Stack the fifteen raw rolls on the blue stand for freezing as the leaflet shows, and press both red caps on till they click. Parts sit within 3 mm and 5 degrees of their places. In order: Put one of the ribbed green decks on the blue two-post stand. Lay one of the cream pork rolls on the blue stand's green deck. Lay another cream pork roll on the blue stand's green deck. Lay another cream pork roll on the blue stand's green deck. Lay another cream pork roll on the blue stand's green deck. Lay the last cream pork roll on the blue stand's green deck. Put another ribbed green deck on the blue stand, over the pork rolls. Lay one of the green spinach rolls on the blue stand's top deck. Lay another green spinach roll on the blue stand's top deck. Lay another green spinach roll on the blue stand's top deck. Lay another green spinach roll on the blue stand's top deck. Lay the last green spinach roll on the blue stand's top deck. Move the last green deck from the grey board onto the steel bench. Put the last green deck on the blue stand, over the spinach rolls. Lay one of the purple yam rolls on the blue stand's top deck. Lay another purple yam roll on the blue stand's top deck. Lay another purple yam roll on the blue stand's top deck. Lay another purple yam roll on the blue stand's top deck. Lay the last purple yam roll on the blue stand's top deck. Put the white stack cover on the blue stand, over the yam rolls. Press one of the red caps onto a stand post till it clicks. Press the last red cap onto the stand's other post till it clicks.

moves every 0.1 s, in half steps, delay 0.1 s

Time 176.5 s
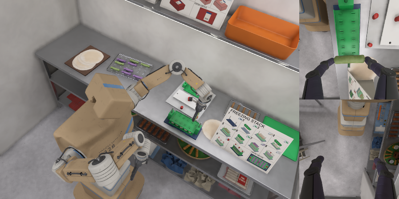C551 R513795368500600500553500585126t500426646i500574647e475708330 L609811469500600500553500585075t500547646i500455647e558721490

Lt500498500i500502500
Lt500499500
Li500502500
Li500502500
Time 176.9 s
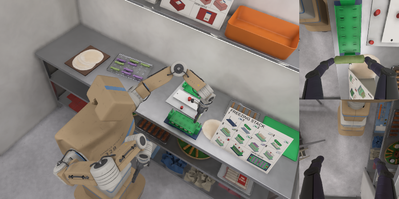C551 R515795366500600500553500585126t500426646i500574647e476708328 L610811467500600500553500585076t500548646i500455647e559721488

Lt500499500i500501500
hold
hold
L495518501
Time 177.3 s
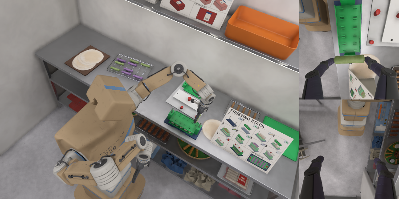C551 R515795366500600500553500585126t500426646i500574647e476709328 L610811467500600500553500585077t500548646i500454647e560721487

L496542502t500498500i500503500
L496564502t500497500i500504500
L496572502t500496500i500505500
L495560504
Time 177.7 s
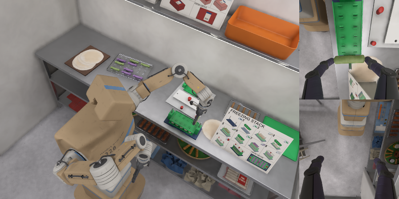C551 R515795366500600500553500585126t500426646i500574647e476709328 L610819467500600500553500585077t500548646i500454647e562725488

L496542502
L496522500t500497500
L496510500i500504500
L496502500t500498500
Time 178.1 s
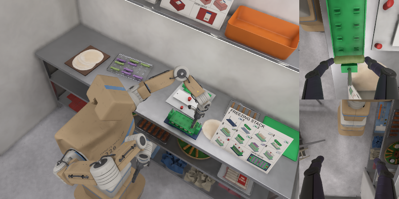C551 R515795366500600500553500585126t500426646i500574647e476709328 L610830468500600500553500585076t500548646i500454647e565730488

L496500500
Li500503500
hold
hold
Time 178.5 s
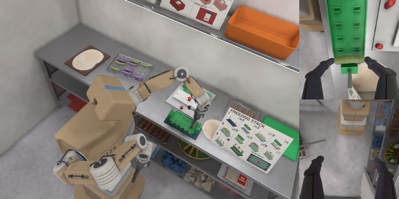C551 R515795366500600500553500585126t500426646i500574647e476709328 L610831468500600500553500585077t500548646i500454647e565731489

hold
hold
L498498499
L499498497
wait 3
L494510499
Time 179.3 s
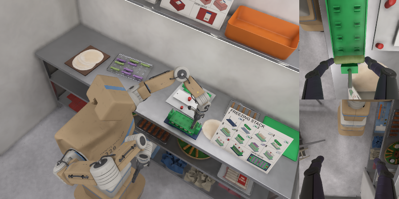C551 R515795366500600500553500585126t500426646i500574647e476709328 L610831468500600500553500585077t500548646i500454647e565731488

L494524499502500501500
L496526500
L496520500
L495510501
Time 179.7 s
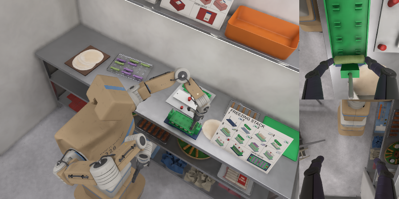C551 R515795366500600500553500585126t500426646i500574647e476709328 L610835467499600500553500585077t500548646i500454647e566734487

hold
hold
Lt500497500i500504500
Lt500498500i500503500
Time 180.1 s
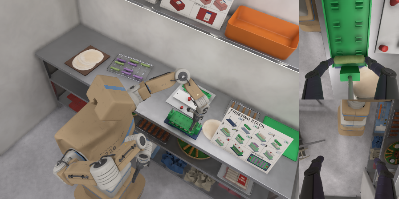C551 R515795366500600500553500585126t500426646i500574647e476709328 L610837468500600500553500585077t500548646i500454647e567734487

Lt500499500i500501500
L498494499t500501500i500499500
Lt500504500i500497500
L497494498t500506500i500495500
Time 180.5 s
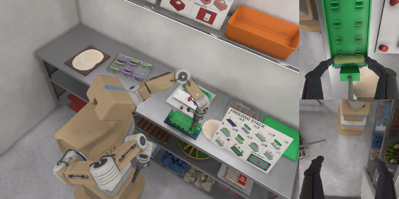C551 R515795366500600500553500585126t500426646i500574647e476709328 L610837468500600500553500585078t500548646i500454647e567734487

L496494500t500513500i500486500
L496490500t500510500i500488500
L496476500t500506500
L496458500
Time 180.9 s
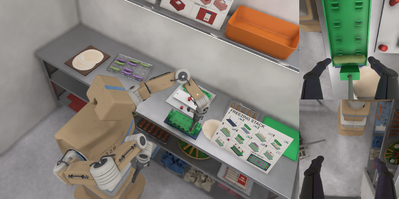C551 R515795366500600500553500585126t500426646i500574647e476709328 L610836468500600500553500585100t500560646i500443647e566734487

L496436500
L497418498
L497416498
L497424501500500500500
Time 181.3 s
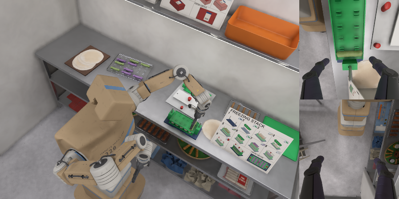C551 R515795366500600500553500585126t500426646i500574647e476709328 L610824468500600500553500585104t500560646i500440647e563727488

L497444501
L496462500
L497478498
hold
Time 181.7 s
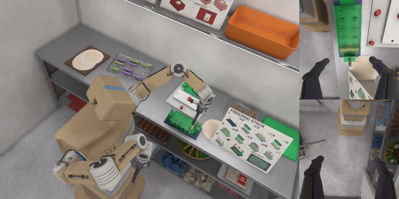C551 R515795366500600500553500585126t500426646i500574647e476709328 L610812468500600500553500585104t500560646i500440647e560721488

hold
hold
B498501500
B492506500
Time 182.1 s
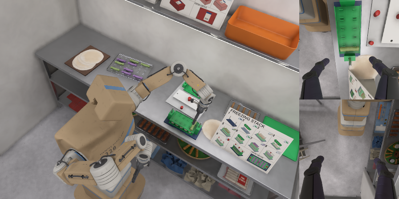C551 R515795366500600500553500585126t500426646i500574647e476709328 L610811467500600500553500585104t500560646i500440647e559721488

B483513500
B474519499
B467525499
B462528500
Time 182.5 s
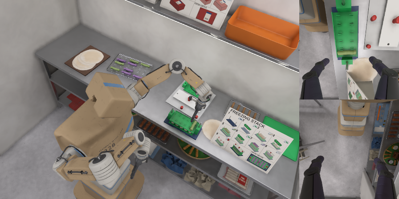C551 R512796373499600500553500585126t500426646i500574647e473708336 L607811475500600500553500585104t500560646i500440647e556721496

B457531500
B454534499
L496496500 B456533499
B458530500
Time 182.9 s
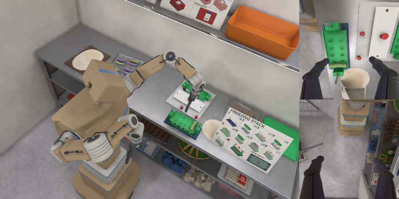C551 R504795394500600500553500585126t500426646i500574647e465708356 L599811495500600500553500585104t500560646i500440647e548721516

B463527500
B469523499
B477517499
B485511500
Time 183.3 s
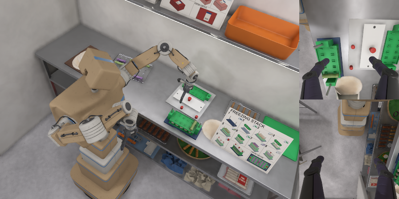C551 R496795412500600500553500585126t500426646i500574647e458709373 L591811513500600500553500585104t500560646i500440647e542721533

hold
hold
hold
hold
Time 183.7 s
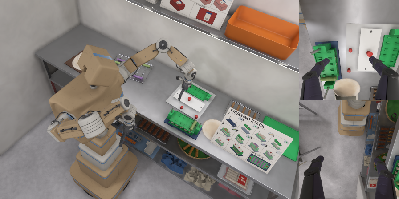C551 R495795416500600500553500585126t500426646i500574647e456709378 L590811517500600500553500585104t500560646i500440647e540721537

hold
L485496521500492500500
L472496540500484500500
R497498498 L457498565500474500500
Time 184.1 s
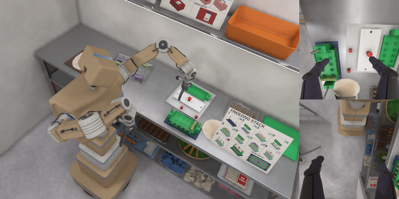C551 R495795416500600500553500585126t500426646i500574647e456709378 L589811519500600500551500586104t500560646i500440647e539721539

L444498588500466500500
L436498599500462500500
L433500604502460501500
L433500604502458501500e437512572
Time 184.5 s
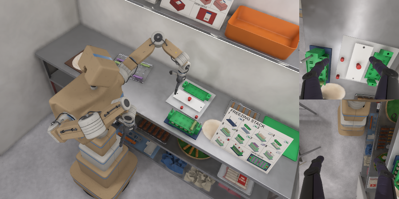C551 R495795416500600500553500585126t500426646i500574647e456709378 L579812536500600499530501595104t500560646i500440647e530723557

L433498604502458501500e431504559
L431498608502458501500e427504555
L430500609502458501500e428500544
L432498609503458502500
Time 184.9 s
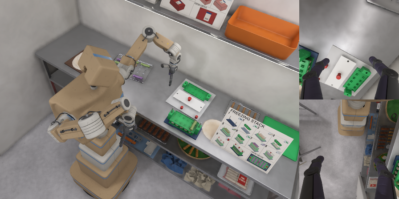C551 R495795416500600500553500585126t500426646i500574647e456709378 L565812558501600499500501600104t500560646i500440647e514725572

L431498611503456502500
L431498611502456501500
L431498608502458501500
L432498606502460501500
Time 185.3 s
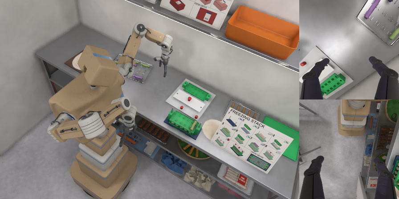C551 R495795416500600500553500585126t500426646i500574647e456709378 L552813581500600499469501595104t500560646i500440647e499724578

L434498605502460501500
L434500605502458501500
L433500607503456499500
L434506605503458499500
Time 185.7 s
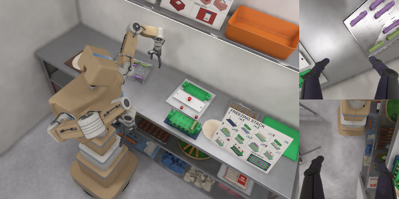C551 R495795416500600500553500585126t500426646i500574647e456709378 L538814604500600499442501582104t500560646i500440647e491724580

L436518602502460501500
L444546588502458501500
L457572570502458501500
L472586544502464501500
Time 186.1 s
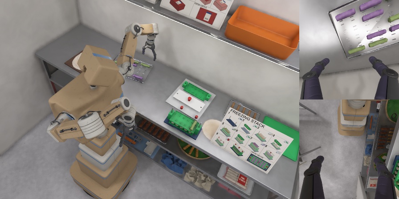C551 R495795416500600500553500585126t500426646i500574647e456709378 L525819625500600499420501560104t500560646i500440647e491731584

L485582521504470500500
L492566509504476500500
L495540504503486499500
L497522501
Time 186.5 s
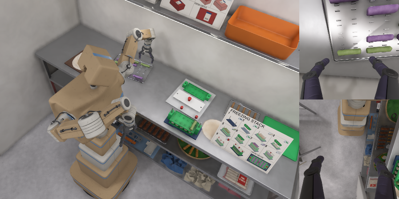C551 R495795416500600500553500585126t500426646i500574647e456709377 L521836632500600499408500540104t500560646i500440647e493744587

L498510499500498500500
L498504499
L498502499
hold
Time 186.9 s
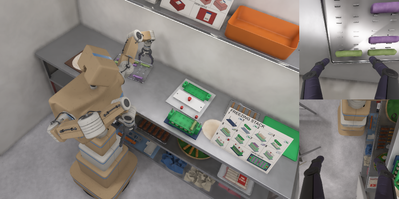C551 R495795416500600500553500585126t500426646i500574647e456709377 L521840633500600499407500537104t500560646i500440647e494747588

hold
hold
L498510496t500495500i500504500
L499524495502500501500
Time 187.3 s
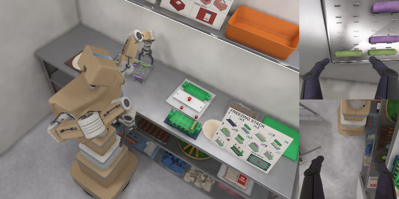C551 R495795416500600500553500585126t500426646i500574647e456709378 L521840633500600499407500537104t500560646i500440647e494747588

L499530495t500498500i500501500
L498530496t500497500i500505501
L497524498t500499500i500502500
L497516498t500499500i500505500
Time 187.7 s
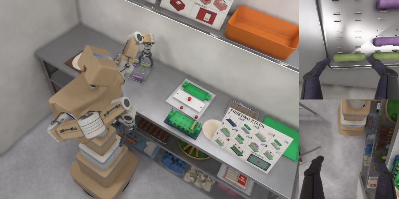C551 R495795416500600500553500585126t500426646i500574647e456709378 L521847632500600500407500537095t500556646i500444647e494751588

L497508498501500498500t500502500i500499500
Lt500497500i500505500
Lt500500499i500499500
hold
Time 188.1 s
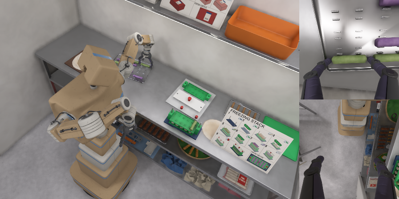C551 R495795416500600500553500585126t500426646i500574647e456709378 L521850632500600500407500537091t500555646i500447647e494753588

Lt500496500i500504500
Li500504499
Lt500495500
Lt500501500i500501500
Lt500498500i500506500
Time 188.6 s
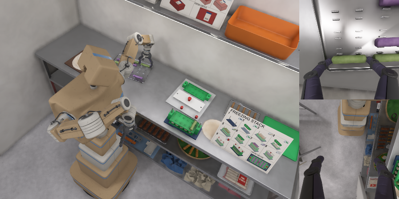C551 R495795416500600500553500585126t500426646i500574647e456709378 L521849632500600500407500537086t500552646i500449646e494753588

Lt500496501i500509501
L497494498t500495500
L497482498t500492500i500509500
L497466498
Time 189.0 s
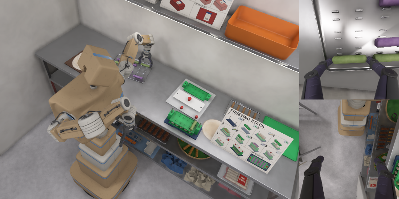C551 R495795416500600500553500585126t500426646i500574647e456709378 L521849632500600500407500537083t500552646i500452647e494753588

L497438498500508500500
L499414495500518500500
L509400477500530500500
L521402456498540499500
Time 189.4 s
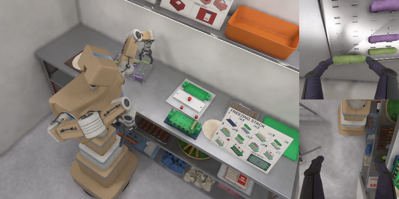C551 R495795416500600500553500585126t500426646i500574647e456709378 L521837632500600501410500543080t500549646i500452647e492744588

L538426427498546499500t500494500i500509500
L550460402497546501500
L557478390497546501500
L562484385498546499500
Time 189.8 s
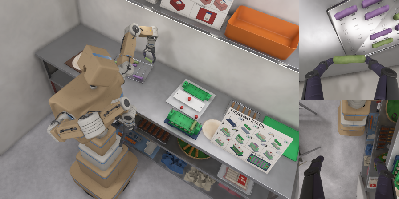C551 R495795416500600500553500585126t500426646i500574647e456709378 L529823618500600501427499568078t500549646i500453647e489731584

L562484385498546499500t500493500i500509500
L559486386497544501500
L560486384497546501500
L557486390498544499500
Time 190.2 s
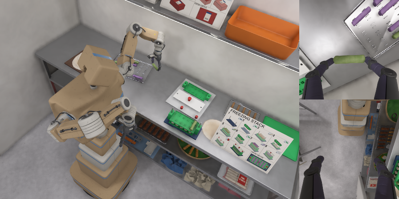C551 R495795416500600500553500585126t500426646i500574647e456709378 L542820594500600501454499589076t500547646i500454647e493727582

L558484388498544499500
L560484389498544499500t500496500i500507500e569504477
L559486391498544499500t500497500i500505500e575496467
L558486388497546501500t500498500i500503500e580488454
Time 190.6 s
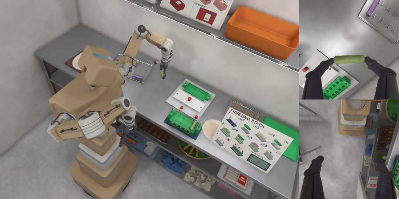C551 R495795416500600500553500585126t500426646i500574647e456709378 L555817571500600501485499599075t500547646i500455647e505727578

L561484387497546501500t500499500i500502500e580488445
L561484390498544499500i500501500e578488437
L561482387497546498500t500499500
L559482391497544498500i500501500
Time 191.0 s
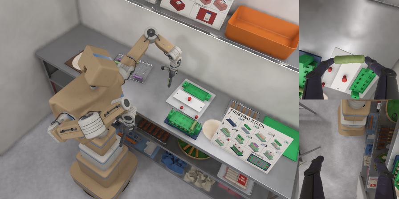C551 R495795416500600500553500585126t500426646i500574647e456709378 L569815547499600501518499598076t500547646i500455647e522724566

L554486399498540499500t500498500i500503500
L547486414499534497500t500496500i500506500
L535488435498526496500t500495500i500507499
L521490459497518498500
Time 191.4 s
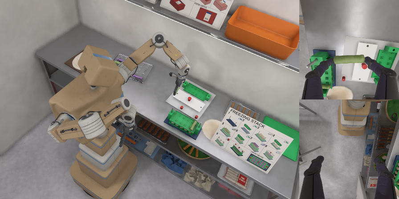C551 R495795416500600500553500585126t500426646i500574647e456709378 L580813526499600502546499589076t500547646i500454647e534720548

L509492480
Lt500496500i500505500
Lt500497500i500503500
Lt500498500i500502500
